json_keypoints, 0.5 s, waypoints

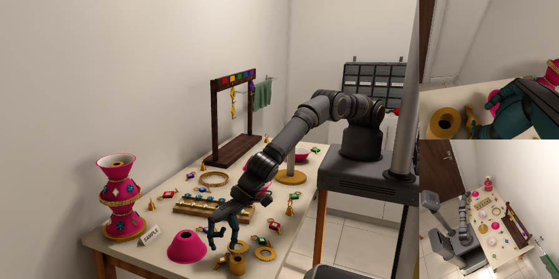R 317 622 45, -12 23 -97, 84 54 2, 19, tips 13 17 105, 12 61 106, 6 36 62. Base. Camera 18 1214 537, 46 -83 -31, -88 -47 -3
{"arm": {"points": [330.7, 594.4, 161.4, 300.3, 611.3, 44.9, 332.9, 632.1, 45.8], "thumb": [12.6, 17.4, 104.8], "index": [12.3, 61.2, 105.8], "middle": [5.6, 36.2, 62.1]}, "base": [0.0, 0.0, 0.000]}

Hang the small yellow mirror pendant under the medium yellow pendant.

{"arm": {"points": [331.6, 602.1, 131.7, 301.3, 618.9, 15.2, 333.9, 639.7, 16.1], "thumb": [12.5, 17.5, 104.8], "index": [12.2, 60.9, 105.8], "middle": [5.6, 36.4, 62.0]}, "base": [0.0, 0.1, 0.000]}
